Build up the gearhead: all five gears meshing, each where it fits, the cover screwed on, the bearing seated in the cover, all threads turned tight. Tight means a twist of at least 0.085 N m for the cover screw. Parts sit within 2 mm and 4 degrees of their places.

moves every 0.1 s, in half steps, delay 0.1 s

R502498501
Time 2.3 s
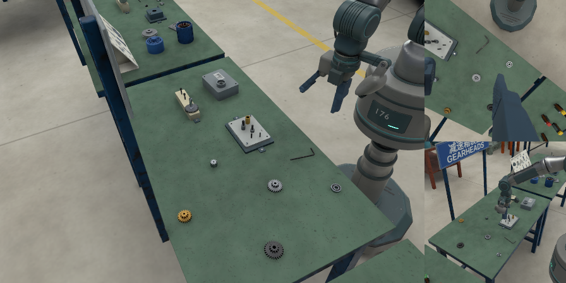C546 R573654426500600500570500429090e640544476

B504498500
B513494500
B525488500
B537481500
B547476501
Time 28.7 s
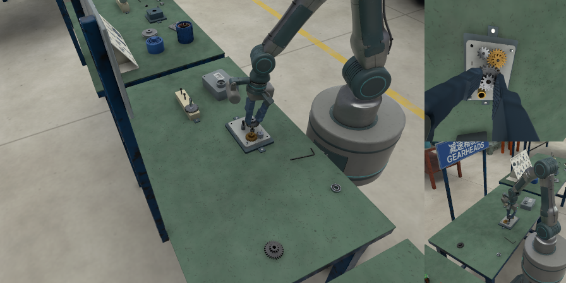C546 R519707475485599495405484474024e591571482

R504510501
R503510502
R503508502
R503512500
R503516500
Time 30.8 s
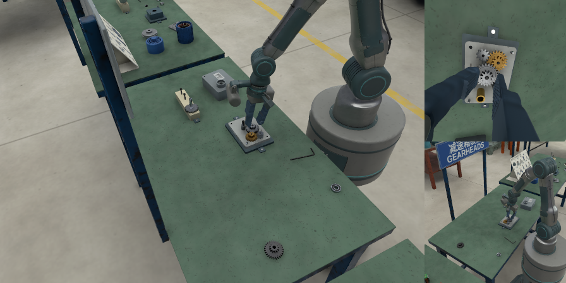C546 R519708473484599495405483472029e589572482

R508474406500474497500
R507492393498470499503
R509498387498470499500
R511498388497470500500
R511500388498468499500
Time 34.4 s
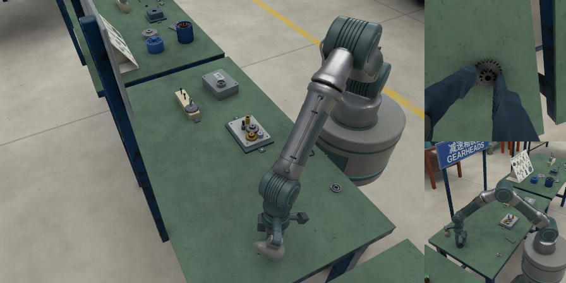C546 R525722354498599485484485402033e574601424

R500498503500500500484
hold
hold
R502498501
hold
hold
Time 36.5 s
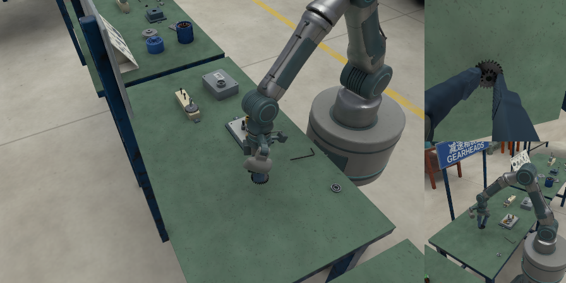C546 R520702407501599484504484401026e581579457

R487496615502488501500
R488498613503488500500
R488498613503488500500
R488498613503488500500
R488498613502488501500
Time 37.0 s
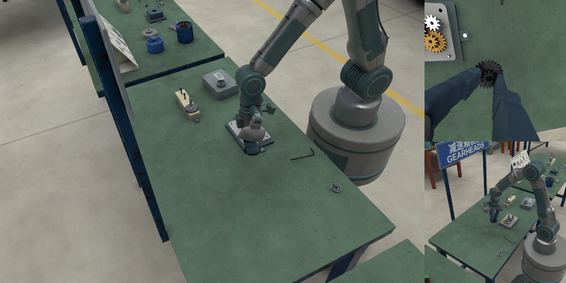C546 R517702436502599484514484402026e582575470

R488498613502488501500
R488498613503488500500
R488498613503488500500
R490498607503490500500
R492504584503492500500
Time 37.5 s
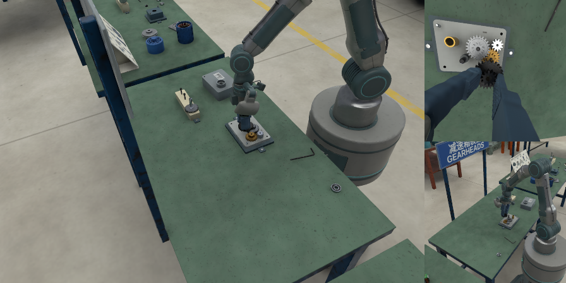C546 R514703468504599484525484405026e582575482

R495512556503494500500
R497510528
hold
hold
hold
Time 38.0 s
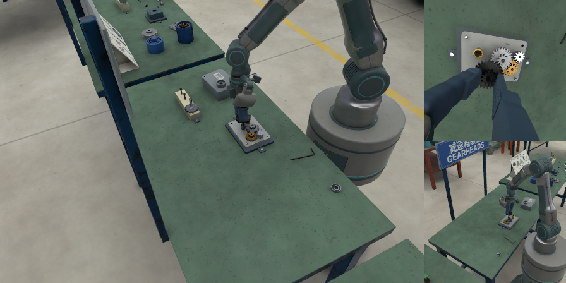C546 R513705476505599485528485405026e579576484

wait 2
R503502500499498502500
R503508500
R503510500499498502500
R503508500
R504510501
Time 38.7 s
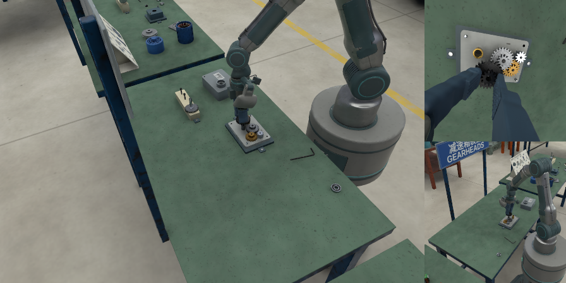C546 R513706476504599485529484406026e578576485

R503514500
R502514501
R502512501
R502510501
R502512501
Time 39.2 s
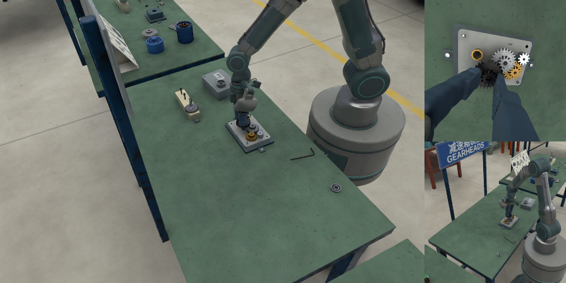C546 R513711476504599485529484406026e575577485

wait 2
R502498501
hold
R503500500500500500510
R503500500500500500506
hold
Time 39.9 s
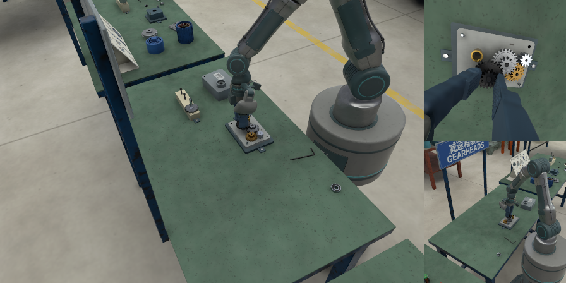C546 R513712476504599485529484406026e574578485

hold
R502496501
R502478501
R496456505
R474444518502500501500
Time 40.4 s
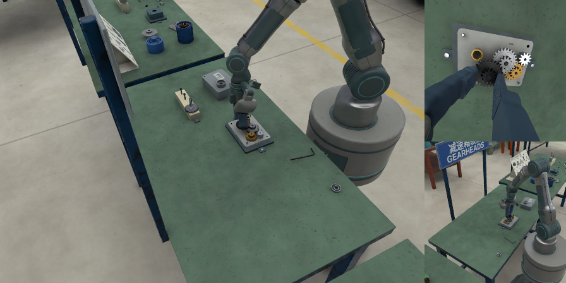C546 R513710476504599485529484406032e575578485

R449446535504500501497
R424462548506502502500
R411478556509502502500
R406486560510502503500
R406486560509502504500
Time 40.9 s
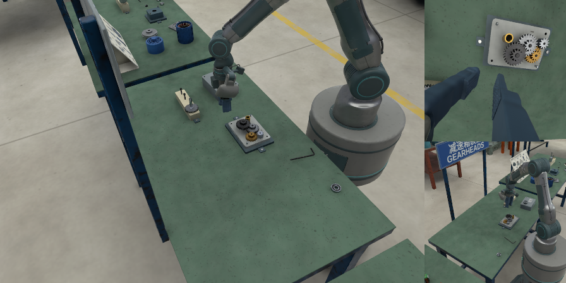C546 R496700487503599489529489405029e572579487

R409486559509502504500
R408486561509502504497
R409486559509502504500
R414488556509502504500
R433496543
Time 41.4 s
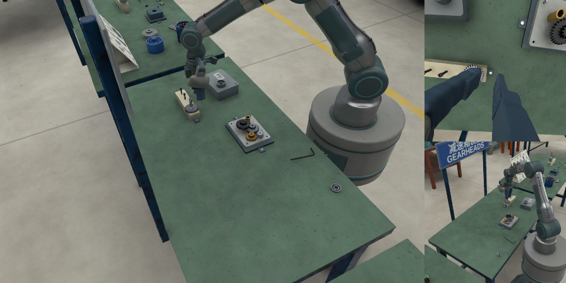C546 R470697504501600498527498404026e554591493

R457506528505500504500
R479506515503500502500
hold
hold
hold
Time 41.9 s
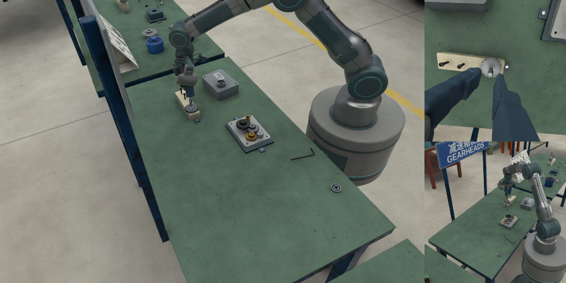C546 R463698508500600500527500404026e550595495

hold
hold
R504496498
hold
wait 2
R500512503500500500496
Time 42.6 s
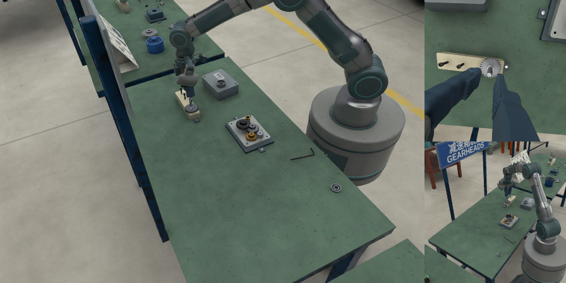C546 R464698508500600500527500404026e550595494

R499528504
R502536504
R503534502
R503530502
R503526502
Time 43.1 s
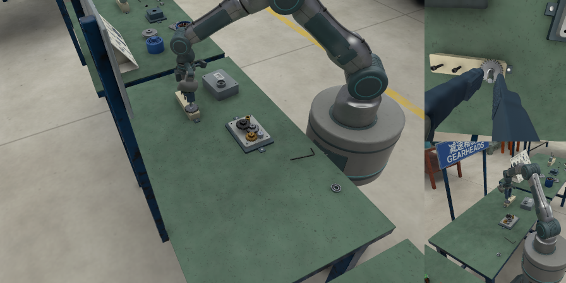C546 R463705509500600500527500404022e547598495

R502522504
R502518504
hold
R503500500
hold
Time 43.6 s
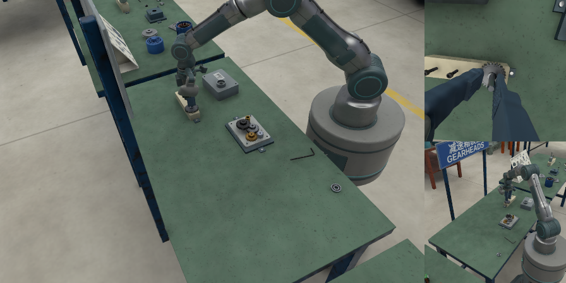C546 R463710509500600500527500404022e545600496

R503496500500502500484
hold
hold
hold
R503498500
hold
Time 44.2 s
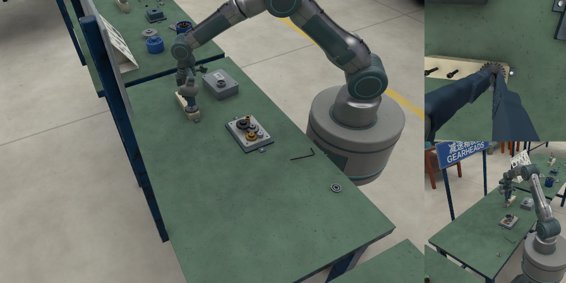C546 R463710509500600500526500403011e545600496

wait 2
R503478500
R504456498
R514430495
R530424490
R558436479500502500500
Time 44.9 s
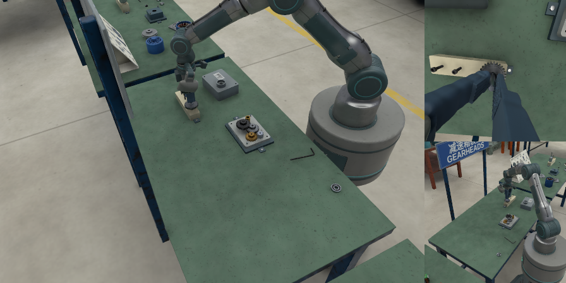C546 R465701509500600500526500403011e551594495

R583458469500504500500
R597480463500504500500
R603490462500504500500
R604496460500504497500
R604494460500504497500
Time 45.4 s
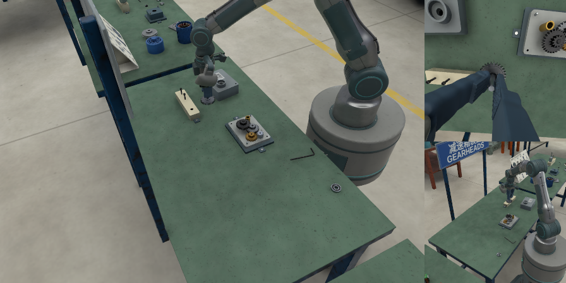C546 R484694501499600500523500403011e566582490

R604496460500504497500
R603496462500504500500
R600498462498504499500
R593502465498504499500
R566518474
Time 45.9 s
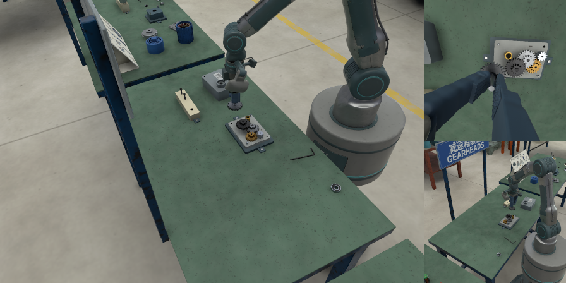C546 R510695490499600500519500402011e586573486

R538530486
R514522495
R506506499
hold
hold
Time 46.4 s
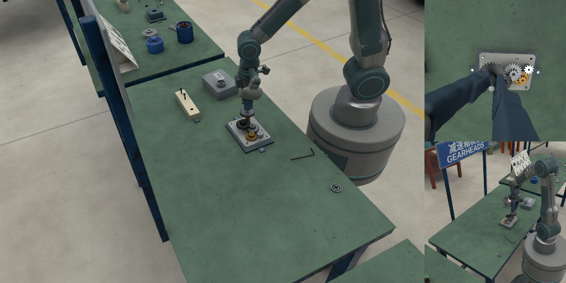C546 R519700486500600500518500402011e590572485

R504502501500502500500
R506508502501502498500
R506510502
R504506501
R503504500
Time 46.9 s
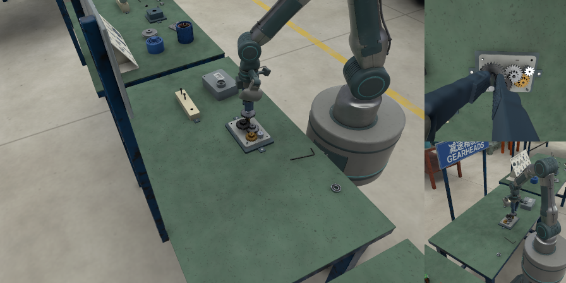C546 R519702487501600500518500402011e588572485

R503506500
R503512500
R504514501
R504508501
hold
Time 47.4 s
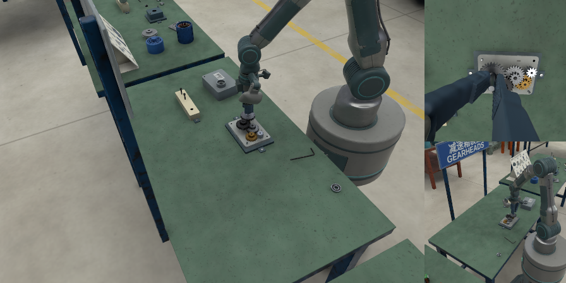C546 R519705487501600500518500402011e586573485

hold
R504498501500500500510
R504498501500500500508
hold
hold
hold
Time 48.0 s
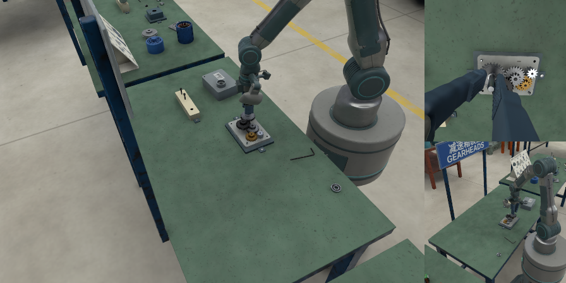C546 R520705487500600500518500402019e586573485

R502496497
R502490494
R504472495
R503454500
R497440508500502500500
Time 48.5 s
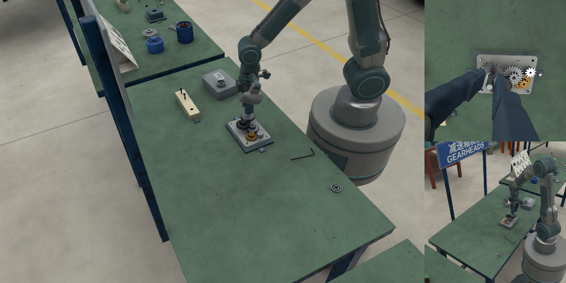C546 R520702486501600500518500402019e590572485

R490438520500508500509
R472456551500518500500
R456480582500528500517
R445496598500534500500
R445498601500536500507
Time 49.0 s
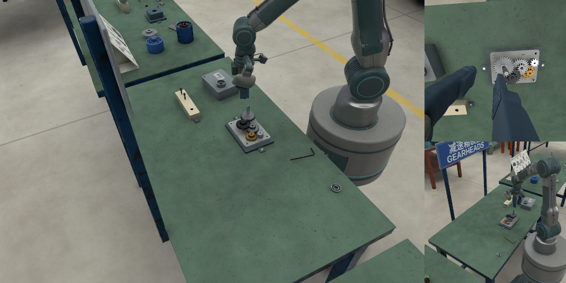C546 R513691498501600499503499400036e588573489

R446498599502536501500
R448498601502536501508
R445500601502536501500
R446504599503536500505
R453518587504532501500
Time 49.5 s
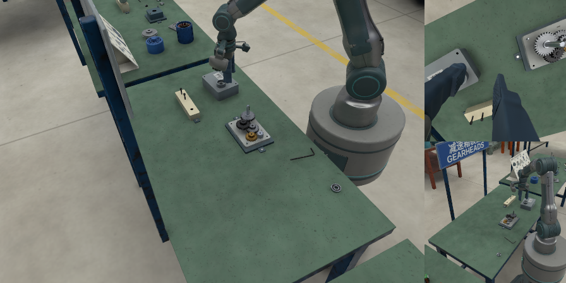C546 R498691525500600499471499404055e574579500

R464536568503524502500
R479548542503514502500
R492550521502508501500
R498532506
hold
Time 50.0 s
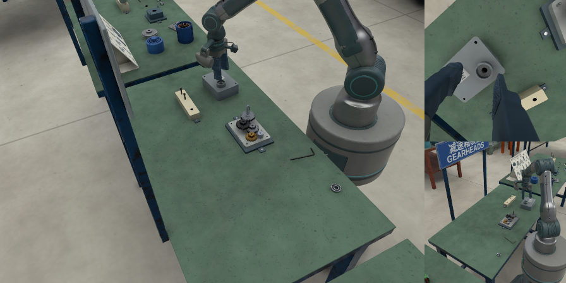C546 R492702537501600500456500410056e565586507

hold
hold
R503516500502498501497
R503532500500496503500
R503540500
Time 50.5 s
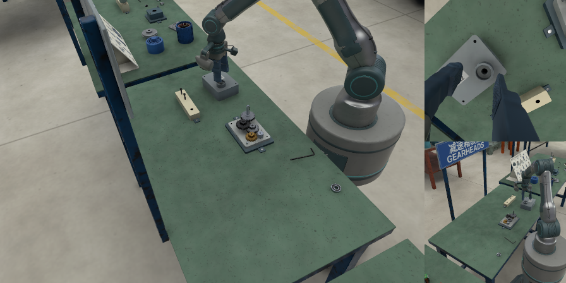C546 R492705538500600500456500410056e564587507

R502534501
R505528504500500500500
R506522505
hold
hold
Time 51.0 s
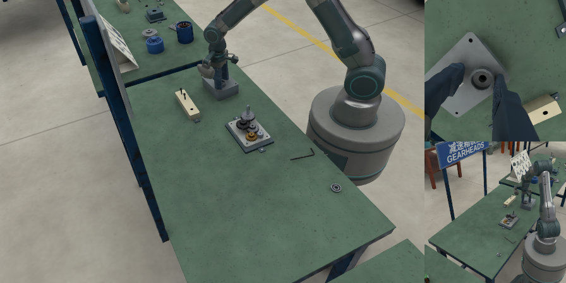C546 R492713538500600500457500410053e561589509

R503498502500500500479
hold
hold
R503498500
hold
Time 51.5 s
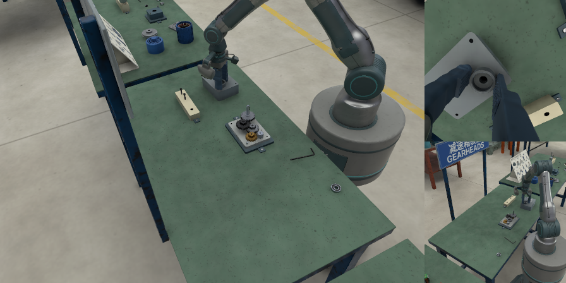C546 R492713538500600500457500410041e561590509

hold
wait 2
R503474500
R503446500
R502416501
R503400500502498501500
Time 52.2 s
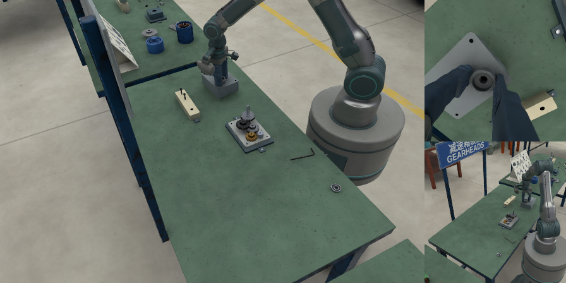C546 R492707538500600499457499410041e563588508

R504396495502490501500
R508402489503476500500
R518424479503454500500
R525446466502436501500
R530468460500426500500
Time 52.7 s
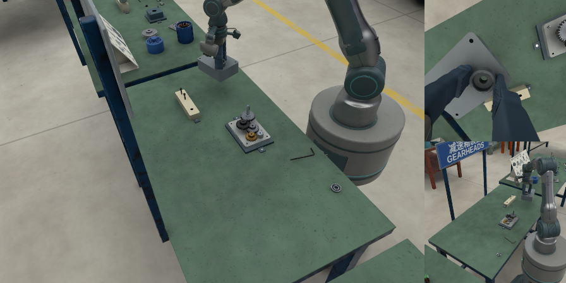C546 R495684534499600500487499401041e575579502

R530480460501424498500
R529490461503424500500
R529494461503424500500
R531494461502424501500
R531494461500426500500
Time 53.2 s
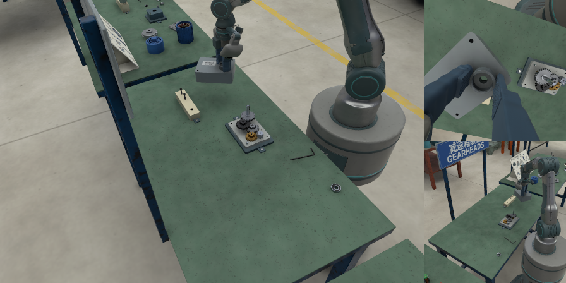C546 R502682523500600500554500416041e583575496

R530494460500426500500
R529494461502424501500
R529494461502424501500
R530494460502424501500
R530494460502426501500
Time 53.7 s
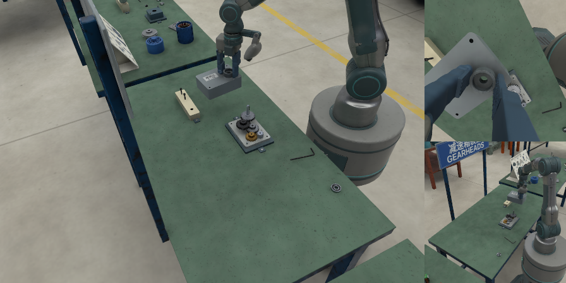C546 R508682514500600500593500463041e588573493

R530494460499426502500
R529494461499424502500
R529496461499424502500
R530498460500424503500
R530500460499426502500
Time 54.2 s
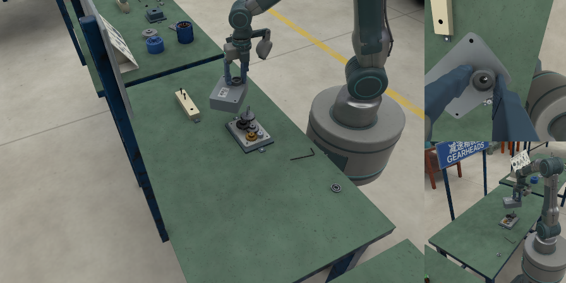C546 R515682502500600501593500538041e596570488

R529506461499426502500
R527516463499428502500
R524532468499438502500
R521544475500452500500
R514546485497472500500
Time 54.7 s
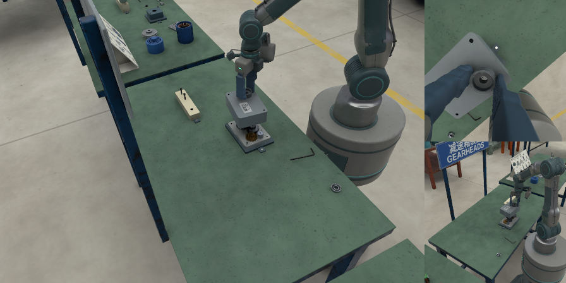C546 R521688494500600501559499581041e599569486

R508540493497488500500
R504522498
hold
hold
hold
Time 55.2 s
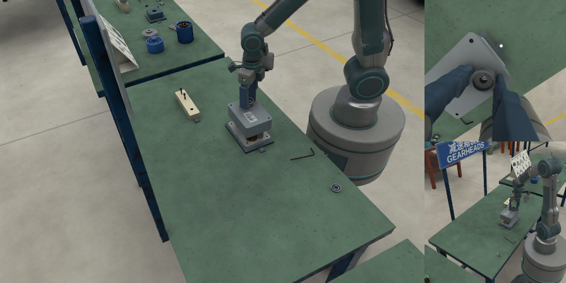C546 R522696492500600501551499586041e594570486

R502500501497500500500
R500508500496498499500
R500518500
R502522501
R504526501
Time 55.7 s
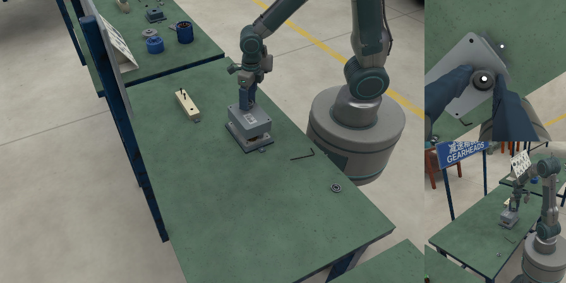C546 R521699492501600500551500586041e592571486

R503524500
R504514498
R503502500
hold
hold
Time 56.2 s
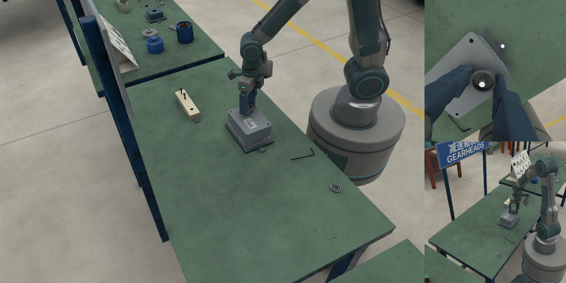C546 R522704493501600500551500586041e588572487

R501498498
R501504498
R500506500
R502506501
R503506500
R503510500
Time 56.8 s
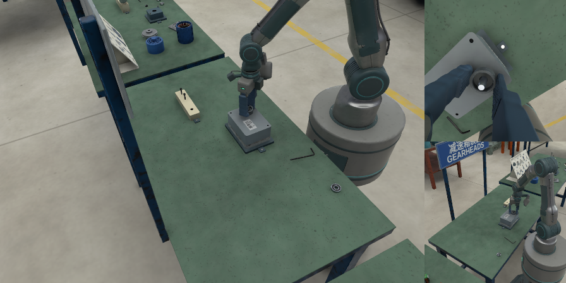C546 R521706493501600500551500586041e586573487

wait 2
R503498500
hold
R503500500500500500510
R503500500500500500508
hold
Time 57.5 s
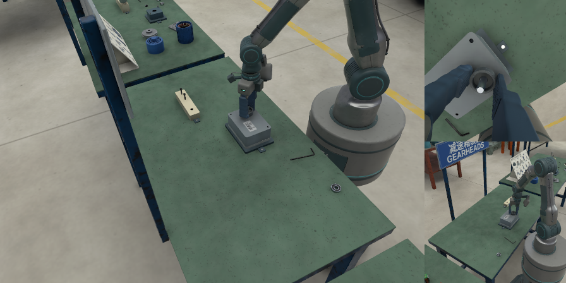C546 R521708493501600500551499586042e585573487

hold
hold
R503498502
R505492504
R505474504
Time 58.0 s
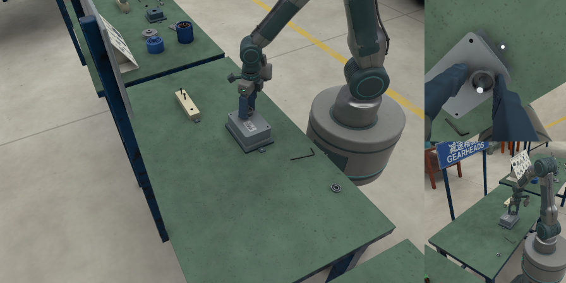C546 R521707493501600500551500586049e585573487

R504454501
R503440502
R496438505500504500497
R470446517500514500500
R439460532498526499494
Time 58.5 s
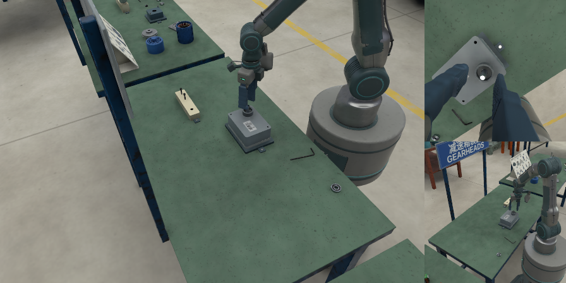C546 R521695494500600500552500585046e593571487

R415480544498534499500
R407494548500538500496
R406498550502540501500
R405498551502540501496
R405498551502540501500
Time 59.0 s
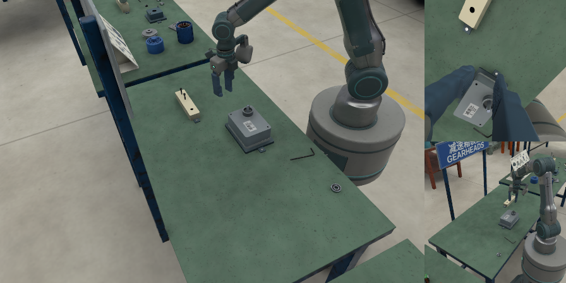C546 R498691506501600499577500564034e579576491

R405498551500540503495
R406498550500540503500
R406498550500540503496
R406500550502540501500
R407506548502538501500
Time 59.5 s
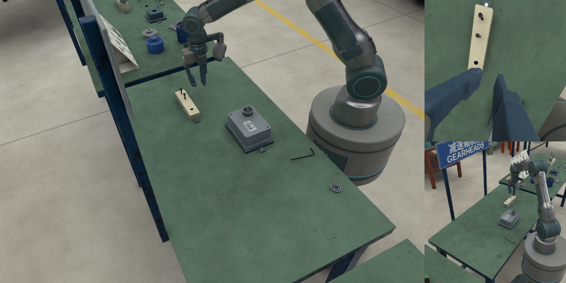C546 R473692520501600499595500533024e559588498

R423526540500532503500
R442546531500524503500
R468554519502514504500
R487550508503508502497
R500528500500502503500
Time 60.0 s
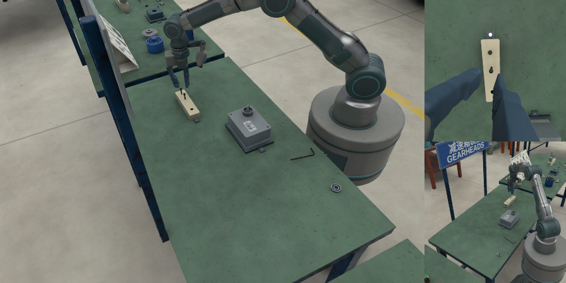C546 R457701528500600500599500511024e544604504

R501508498
hold
hold
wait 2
R502514501500500500497
R503530502
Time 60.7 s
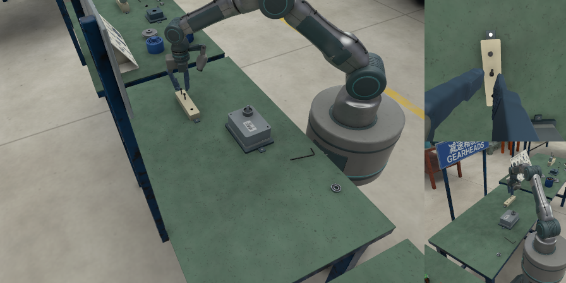C546 R457705528500600500599500510021e542605505

R503540502501500498500
R503536500
R500528497
R498520499
R498510499
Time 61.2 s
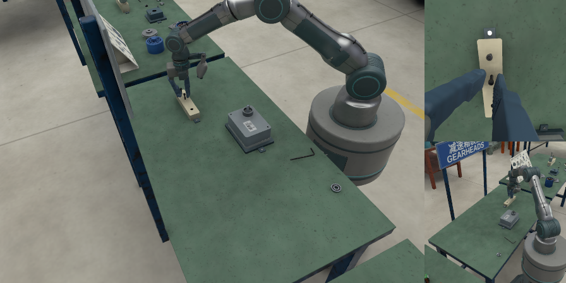C546 R456714528501600500599499510018e540609505

hold
R503496500
R504496501500500500482
hold
hold
